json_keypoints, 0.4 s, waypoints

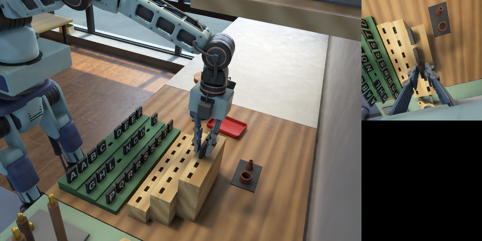R 699 -7 180, 0 0 -100, 100 0 0, 22. Base. Camera 868 -623 714, -30 76 -58, 91 42 7
{"arm": {"points": [699.2, -7.4, 299.9, 677.8, -6.9, 180.0, 719.6, -7.0, 179.8]}, "base": [0.0, 0.0, 0.000]}

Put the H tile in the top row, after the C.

{"arm": {"points": [697.1, -8.4, 332.0, 675.8, -7.9, 212.1, 717.6, -7.9, 212.0]}}
